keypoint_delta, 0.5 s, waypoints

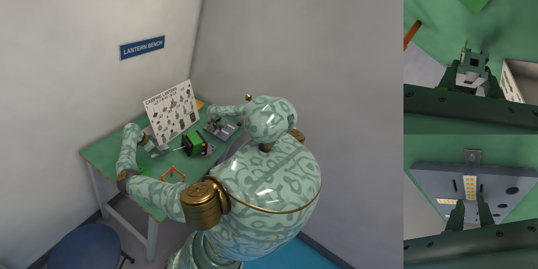R 293 879 1030, 35 87 34, -90 21 38, 24. L -56 855 744, 65 73 21, -47 17 87, 42. Base. Camera 923, 14 67 73, 98 -20 0

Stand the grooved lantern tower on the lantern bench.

R500500500 L581439511421552442400558442 B500500500
